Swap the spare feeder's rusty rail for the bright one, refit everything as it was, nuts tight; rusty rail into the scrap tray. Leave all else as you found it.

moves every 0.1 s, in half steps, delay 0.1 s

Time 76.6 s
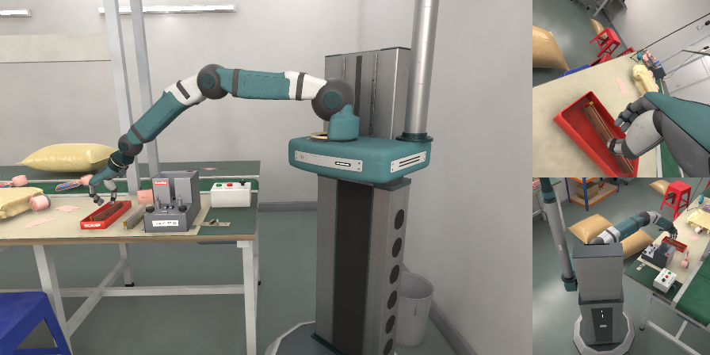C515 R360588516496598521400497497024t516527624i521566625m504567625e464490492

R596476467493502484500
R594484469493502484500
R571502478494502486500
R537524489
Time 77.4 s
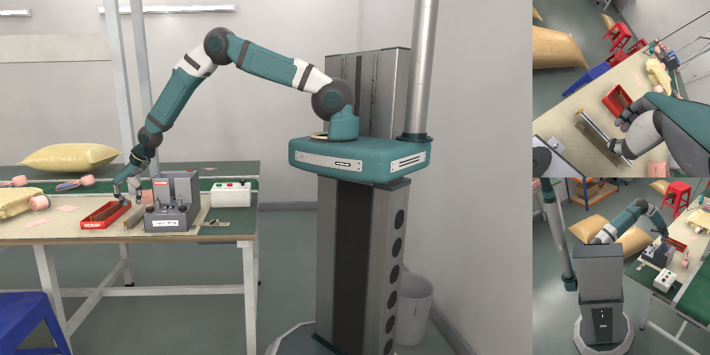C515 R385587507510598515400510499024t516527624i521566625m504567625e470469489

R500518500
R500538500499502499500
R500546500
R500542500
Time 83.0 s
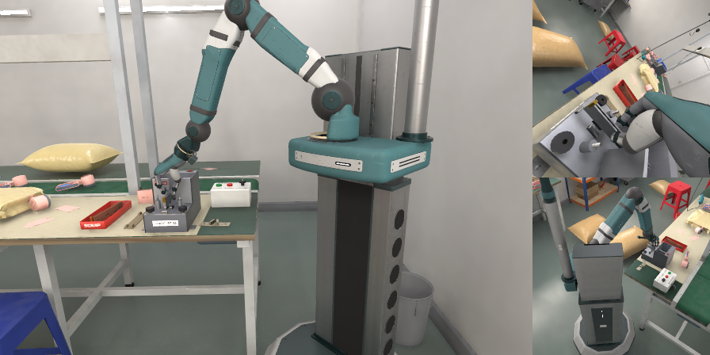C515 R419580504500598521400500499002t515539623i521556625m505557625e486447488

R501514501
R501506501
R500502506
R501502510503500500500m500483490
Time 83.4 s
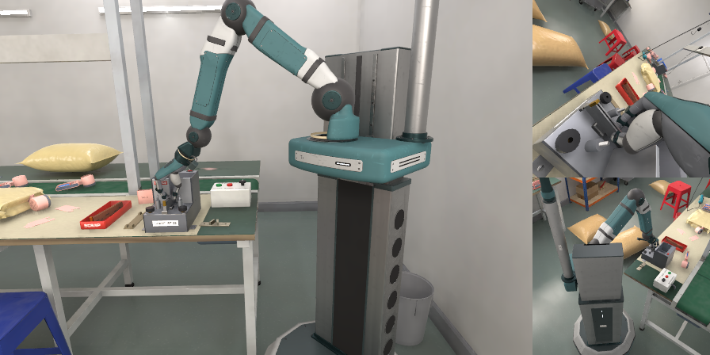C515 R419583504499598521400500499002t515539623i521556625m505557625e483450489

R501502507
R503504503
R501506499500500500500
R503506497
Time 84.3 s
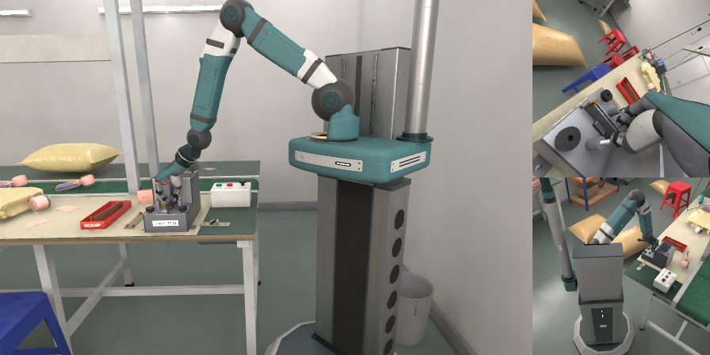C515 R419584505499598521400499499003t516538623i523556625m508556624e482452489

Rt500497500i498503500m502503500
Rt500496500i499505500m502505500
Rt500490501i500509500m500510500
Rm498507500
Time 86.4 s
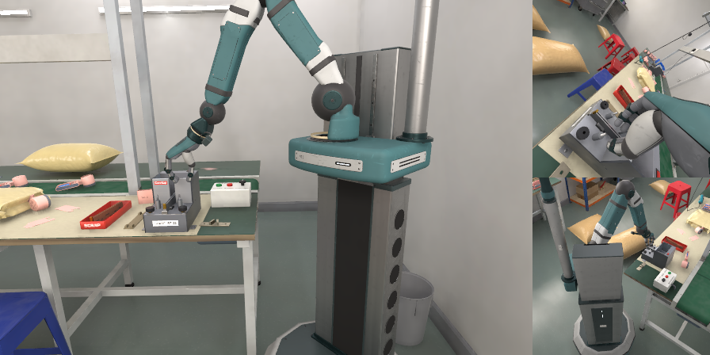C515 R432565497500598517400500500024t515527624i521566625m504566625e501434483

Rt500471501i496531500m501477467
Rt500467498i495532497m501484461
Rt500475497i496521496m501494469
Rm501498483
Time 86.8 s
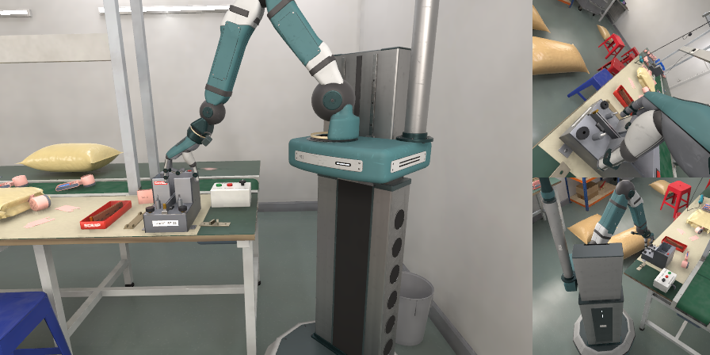C515 R432565497500598517400500500060t515497625i517600625m505544588e501434483

hold
Rm500500495
R504502501t500509501i499495501m500501496
R525508503500502500500t500516501i499489501
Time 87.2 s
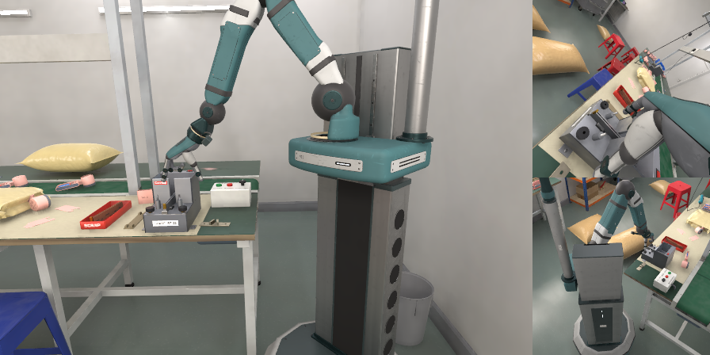C515 R432565497500598517400500500071t515488623i516605624m506543576e501434483

R549514505500504500500t500515501i500487501
R572522508500506500500t500512500i500487500
R583532510500508500500t500513500i500487500
R576550512499510496500t500514500i500487500
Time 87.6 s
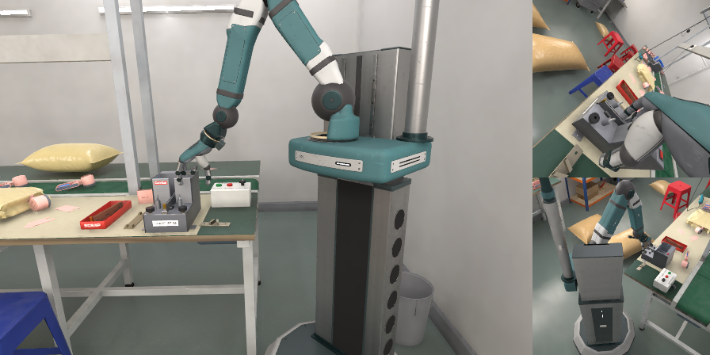C515 R444569498500598517400500503045t515506624i515589625m506544574e502434484

R561568510499508493500t500513500i500487500
R537578506500504497500t500501500i500495500
R517578503501502504500t501509499i501489499m500500499
R504564501t500501500i500496500m501500500
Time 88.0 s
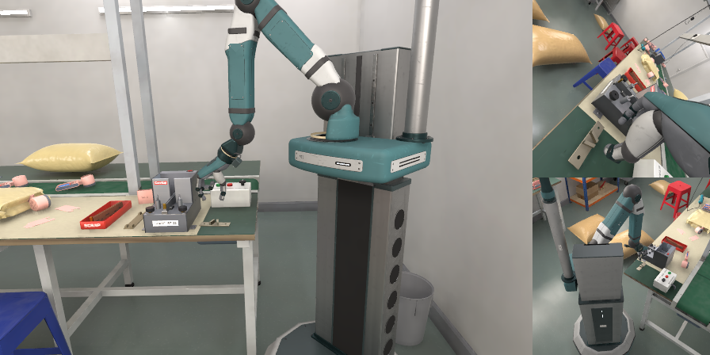C515 R455584500503599517400501508028t515517625i515576625m506544574e493441489

R501548501t500503500i500496500m500500501
R501526501t500506499i500494499m500500501
Rt502524494i503477494m500500497
Rt500506499i500494499m500500499
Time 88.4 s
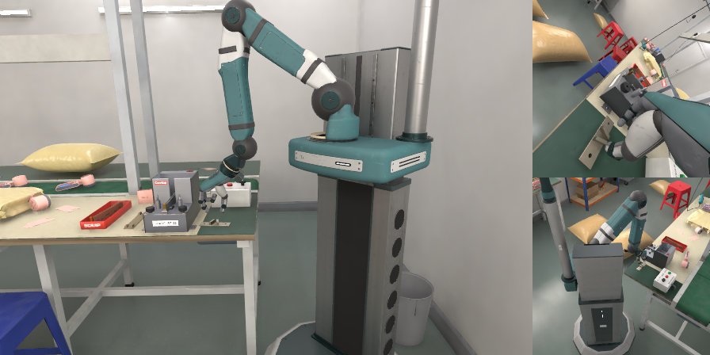C515 R455592500502599517400500508017t516524624i516568624m506543574e483452492

Rt499494502i499507502m500500501
Rt499487503m500500502
hold
R501502499t500497500
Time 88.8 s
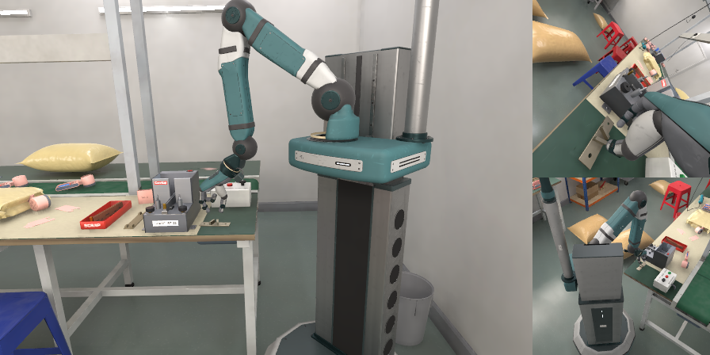C515 R456592500502599517400500508017t515524624i515570625m506543574e483452492

R501522499
R499542499499502501500
R499548499
R500538500
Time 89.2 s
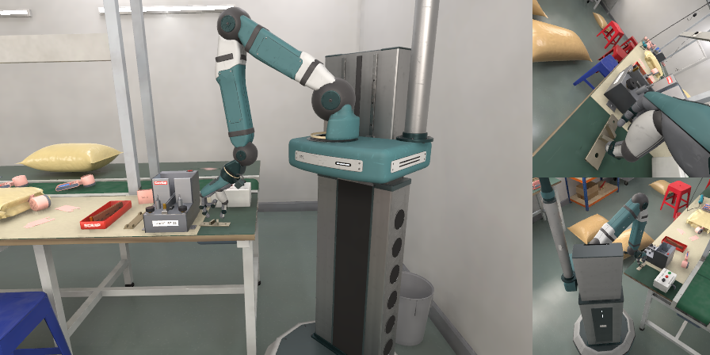C515 R455598500501599516400500509019t515523624i515571626m506543574e479456493

R500522500
hold
R500504500t500506500i500494500
Rt500512500i500488500
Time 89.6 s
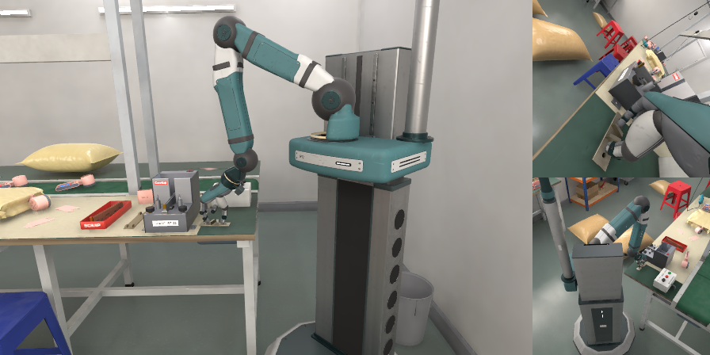C515 R455602500501599516400499509019t515522624i515570625m506543574e476461495

Rt500513500
Rt501505499i501494498
Rt501510497i502489496m500500497
Rt502516494i503483493
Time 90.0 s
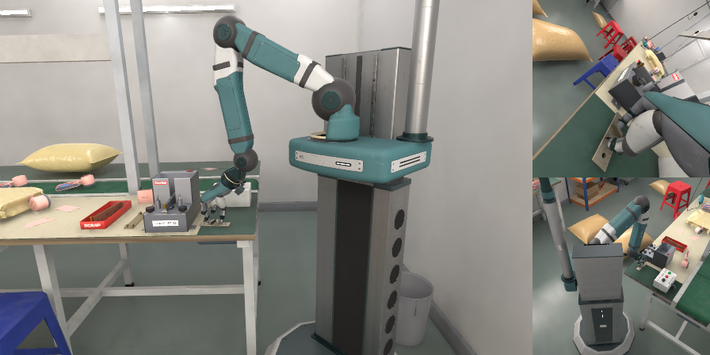C515 R455602500501599516400499509011t514528625i515565626m506544574e476461494

Rt502517494i503482494m500500497
Rt502518495i503482494m500500497
Rm500500497
Rm500500497
hold
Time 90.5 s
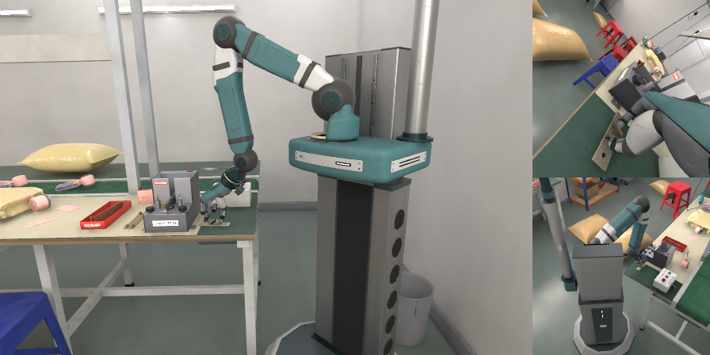C515 R455602500501599516400499509009t514530624i515564625m507544569e476462495

R501500499m500500497
R499478499
R496448499
R494422500m500500497
R494408500
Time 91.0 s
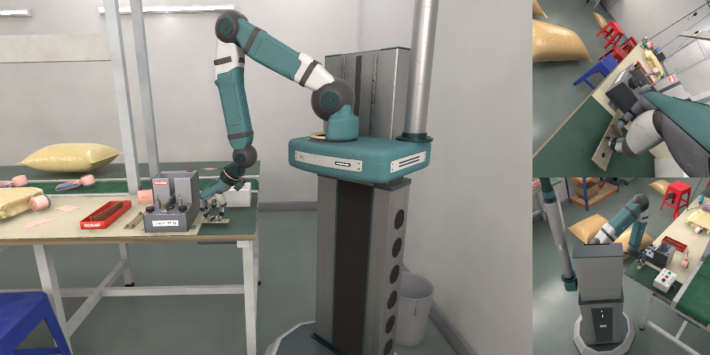C515 R455597500501599516400499509009t515530624i515564625m507544566e480456493

R487402499500498500500
R477406500m500501498
R452430500501496499500
R422456501501492499500
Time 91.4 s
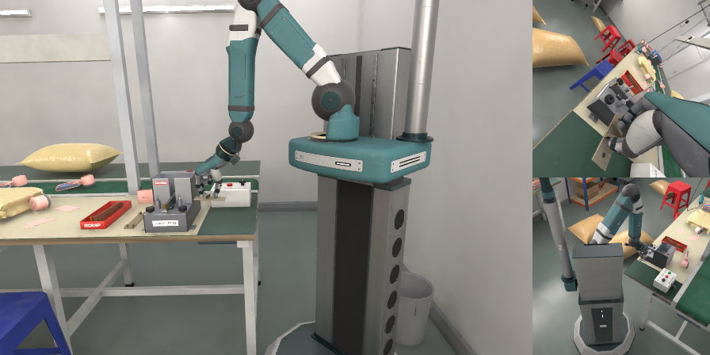C515 R452577499501599516400499508009t515530624i515564625m507544563e497438487

R405482501500492500500
R401496499500494500500
R408502498500494500500
R417502498501494501500
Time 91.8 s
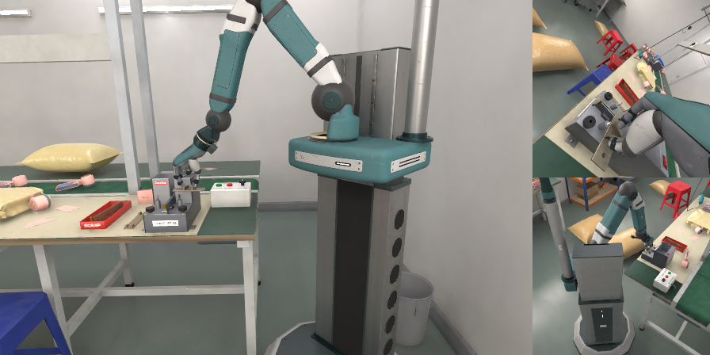C515 R433571500501599517400500503010t515530624i515564625m507545562e496438485

R439508498
R463514497500498503500
R483510497
hold
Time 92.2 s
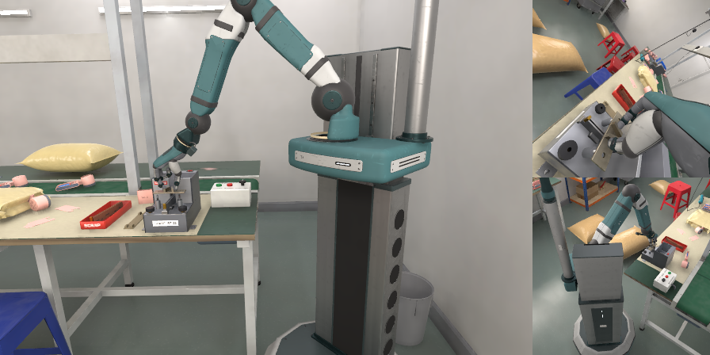C515 R420573500500599517400500500010t515530624i515564625m507545562e490443485

hold
hold
R500504500
R500508500
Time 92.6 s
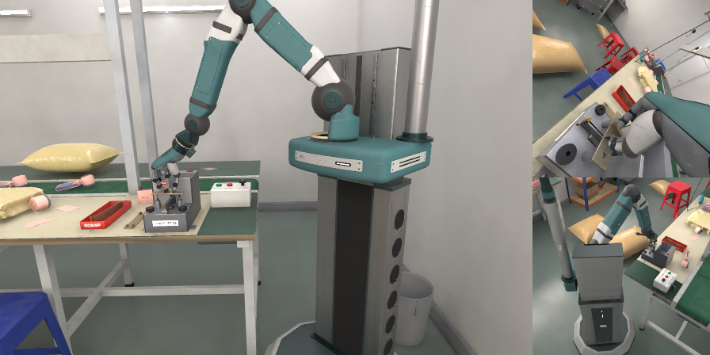C515 R419573499499599517400499500010t515530624i515564625m507545562e489444485

R500508500
R500508500
R500508500
R500508500
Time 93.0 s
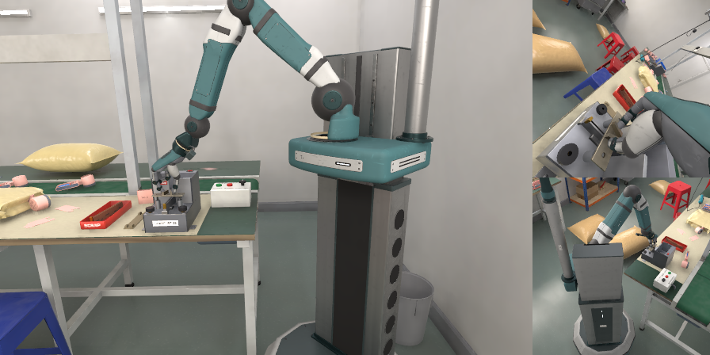C515 R419575499499599517400499500010t515530624i515564625m507545562e488445485

hold
hold
hold
R500504500
R500510500t503518494
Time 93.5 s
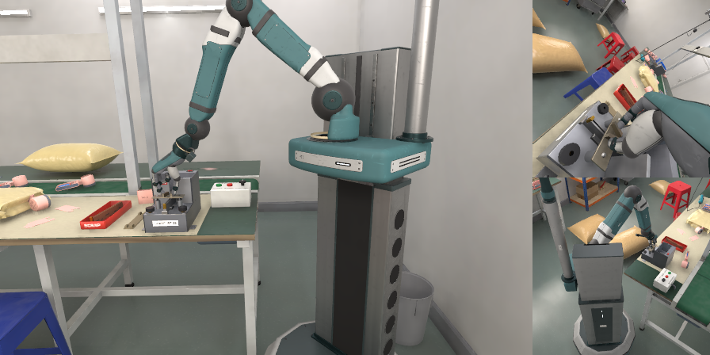C515 R419576499499599517400499500010t515530624i515564625m507545562e487446486

R500512500
R500510500
R500506500
hold
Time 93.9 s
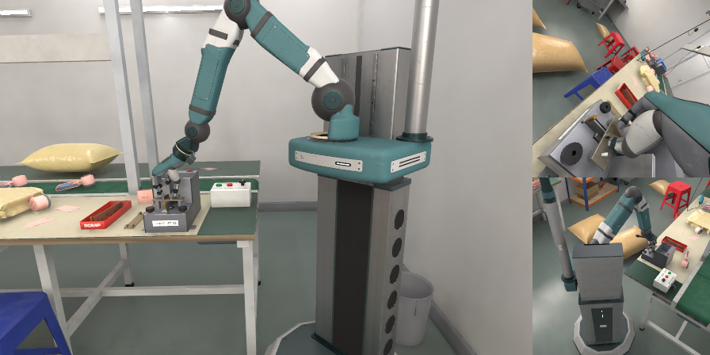C515 R419579500499599517400499500009t515530624i515564625m507545562e485447486

hold
Rt501509498i501491498
Rt500499500i500499500
Rt500498500i500502500
Rt500496500i500504500
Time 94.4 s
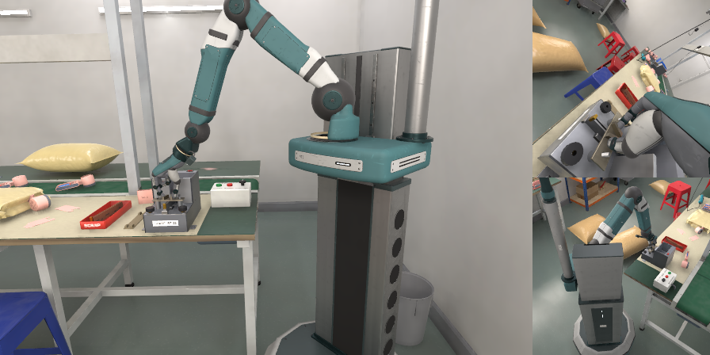C515 R419579500499599517400499500011t515529624i515565626m507545562e485447486

Rt500494500i500506500m500500502
Rt500494500m500498507
Rt500494500m500499509
Ri500501500m500499507
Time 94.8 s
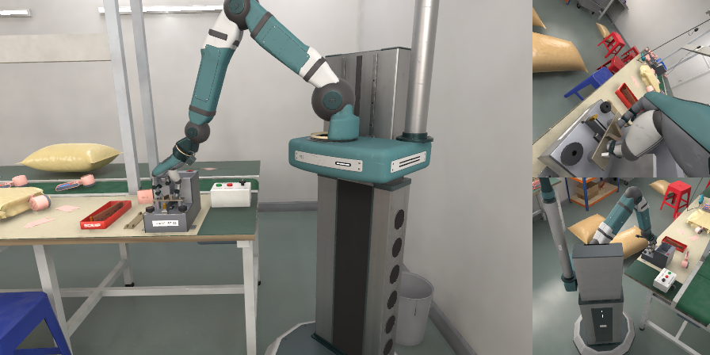C515 R419579499499599517400499500018t515524624i515570626m507544565e485447486

R503498500t500495500m499500505
R503492500i500502500
R494482494499500499500t500495501m500500502
R482470487497500497500
